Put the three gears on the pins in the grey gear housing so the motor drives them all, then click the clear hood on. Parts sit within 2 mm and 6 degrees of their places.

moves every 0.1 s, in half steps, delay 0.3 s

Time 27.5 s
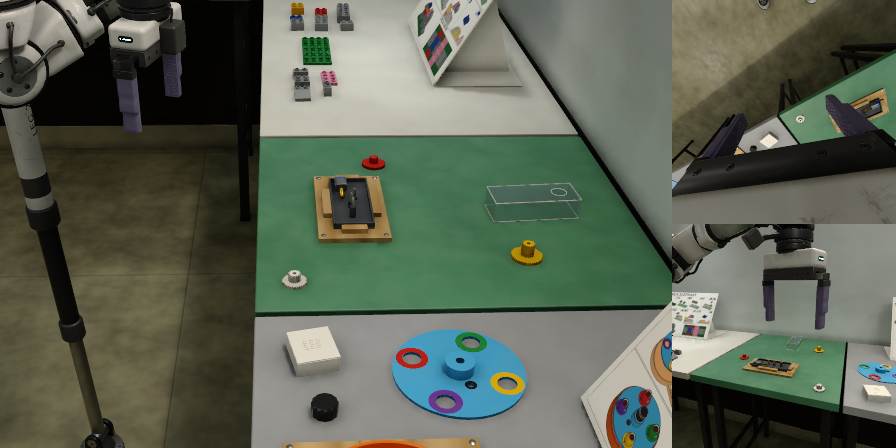C530 R444621522500600500526500597110e451585610

hold
B504501500
B515504500
B531507500
B545510500
B554512500
B558514501
B557514501
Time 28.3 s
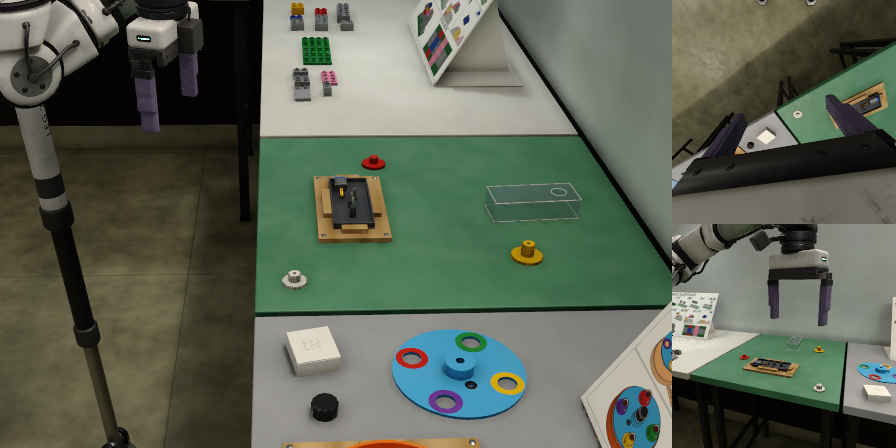C530 R455621522500600500526500597110e462585609

B552512500
B542510500
B529507500
B514503500
hold
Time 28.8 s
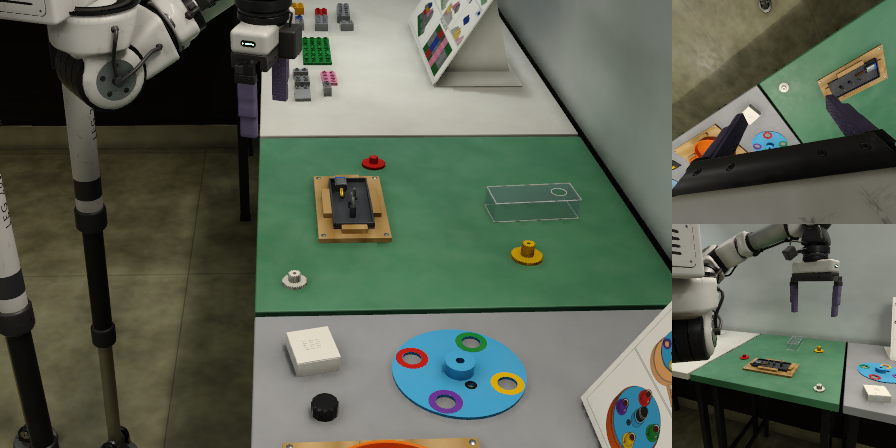C530 R485621521500600500526500597110e491585609

hold
hold
hold
hold
hold
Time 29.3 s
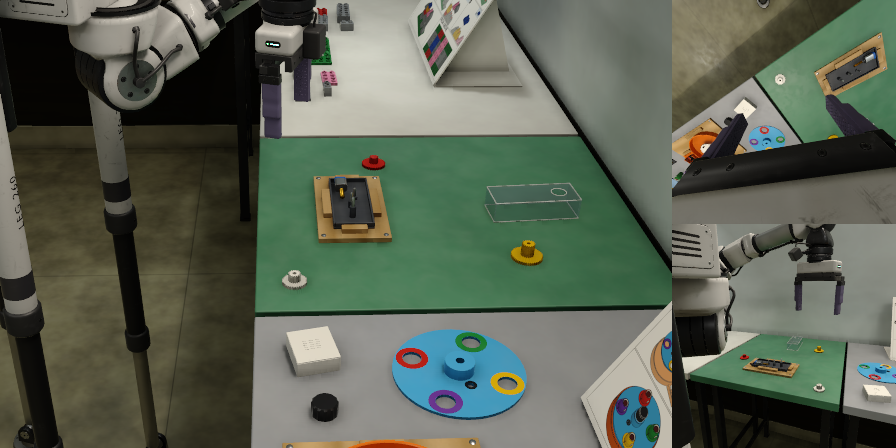C530 R488621521500600500526500597110e494585609

R502516496500476500460
R504534492500450500460
R504544492500436500460e502504500
R504546490500432500500e510512496
R504548490500430500460e516520493
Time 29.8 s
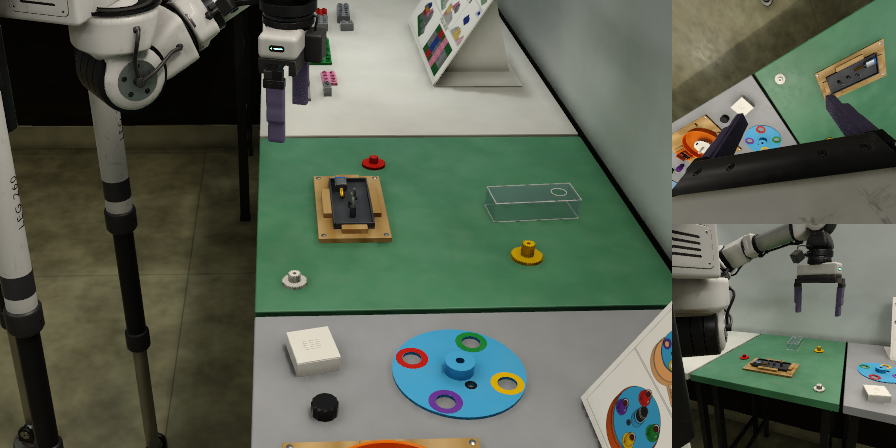C530 R488623521500600500515500599110e494584609

R504548490500428500460e518526493
R504548492500428500500e518528493
R504548492500428498500e510514494
R502548492500428498500e512520496
R502548494500428500500e508514498
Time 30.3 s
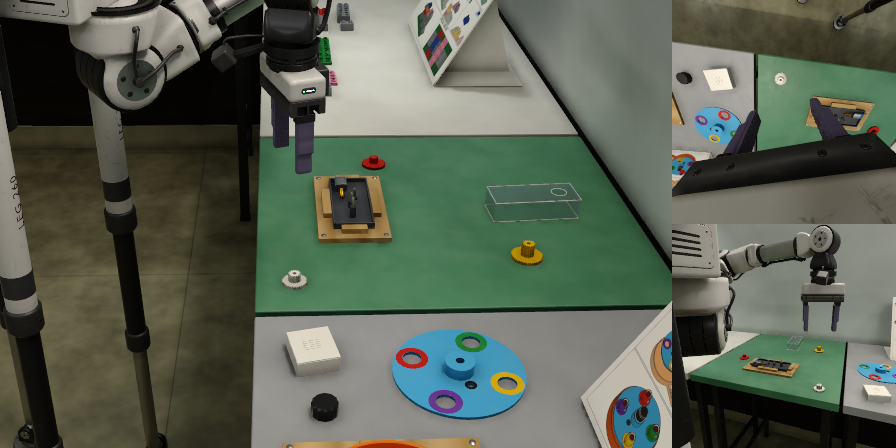C530 R489637518499600500447499585059e497588607

R504550494498428500500e510520498
R502550496500428498500e512522500
R500550496500428500500e508514496
R502548496500432500500
R500552498500446498500
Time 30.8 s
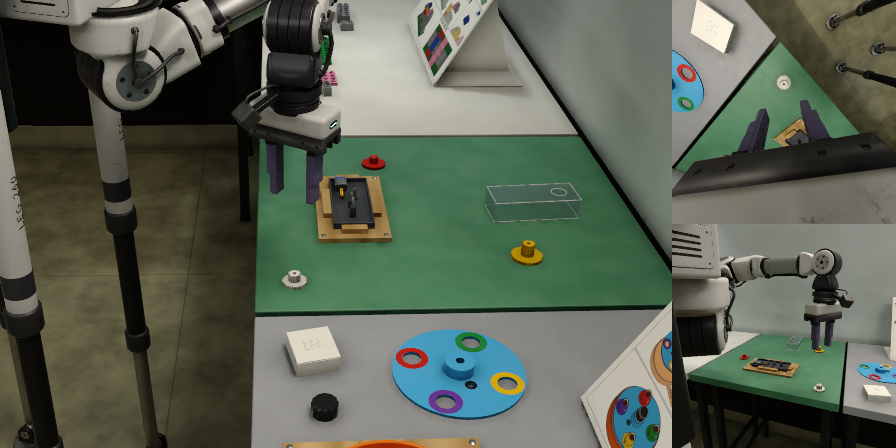C530 R490650516500600500406500535044e500593606

R500556498498462498500
R500554500498480500500
R500548500
R500532500
R500516500
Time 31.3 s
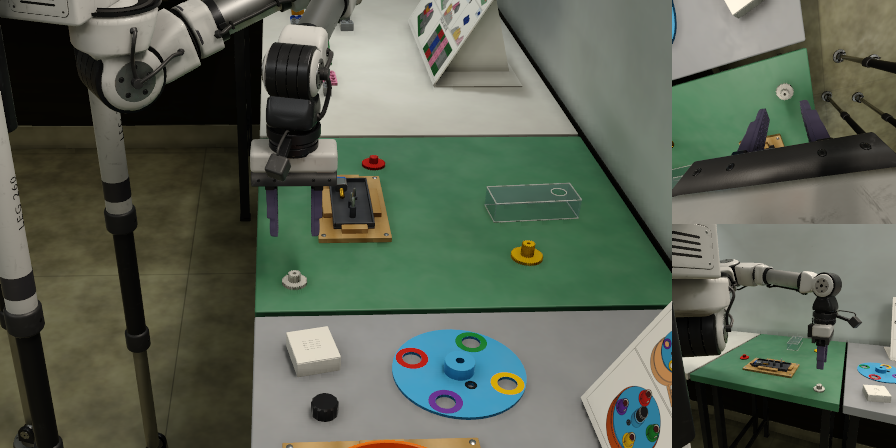C530 R490664515500600500400500493044e501594605

R500506500
hold
hold
hold
R500534504
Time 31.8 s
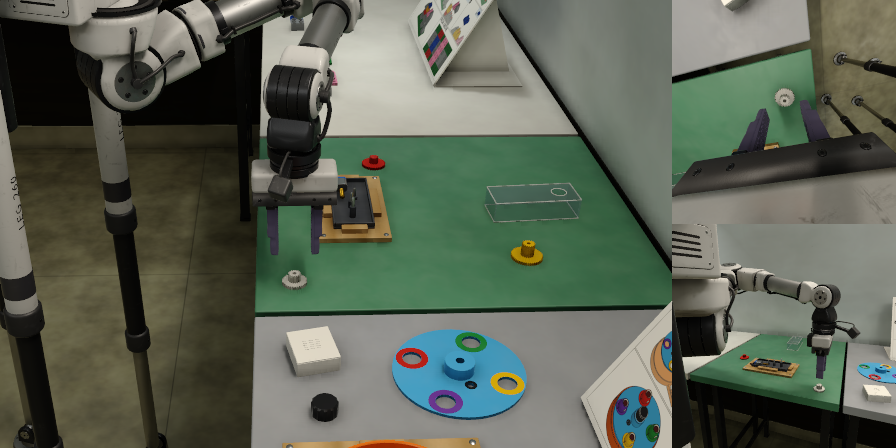C530 R490668515500600500400500493044e502596604

R498566506
R498562504
R498536502500500500460
R500516502500500500460
R500508500500500500460
hold
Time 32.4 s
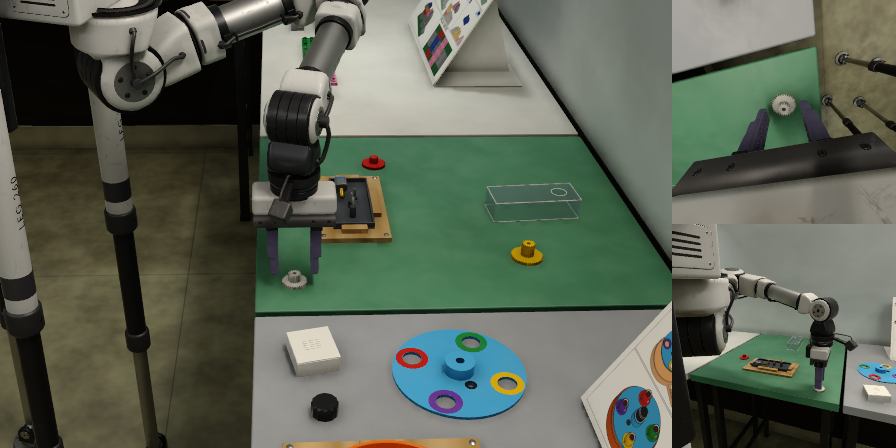C530 R490679516500600500400500493044e504601604

R500500500500500500461
hold
hold
hold
hold
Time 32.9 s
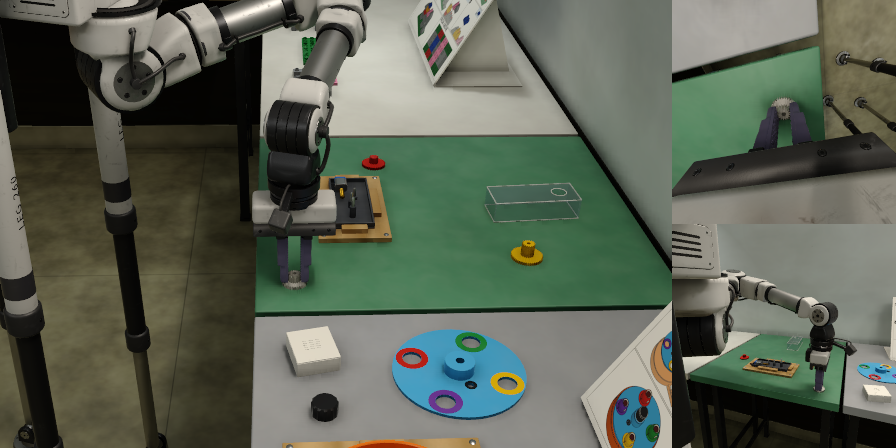C530 R490680516500600500400500493014e504601603

R500482500
R502462504
R507442520
R513432536500498500500
R522440559500496500500
R531458579
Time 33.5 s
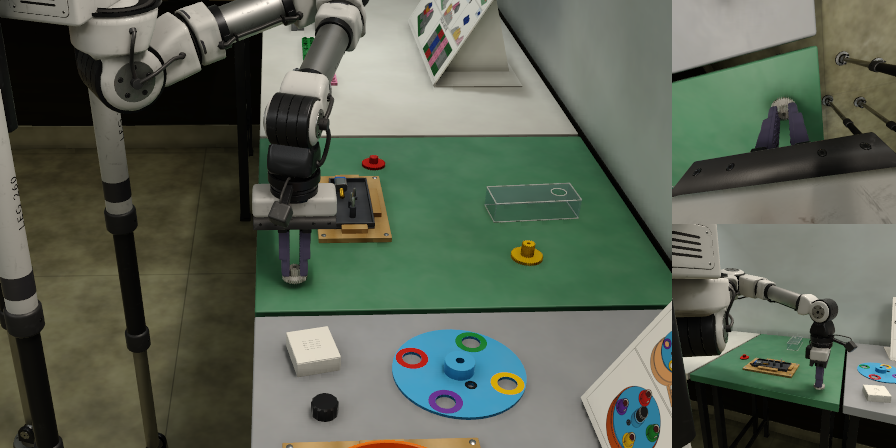C530 R490675517500600500400500493014e502598606

R533478593502496500500
R536492597502496500500e429518589
R536498597
R538500597500496500500
R538502599
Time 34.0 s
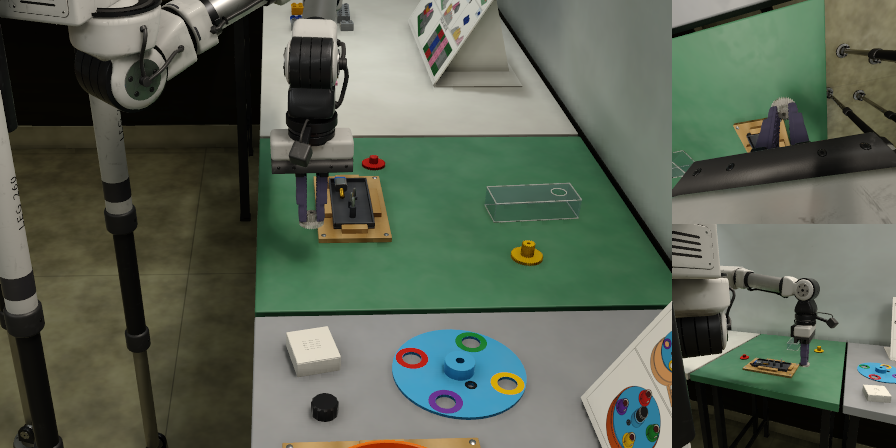C530 R497664536500600500401500490014e485597628

R536504597502496500500
R533508593502496500500
R531512585
R524520563
R515524539
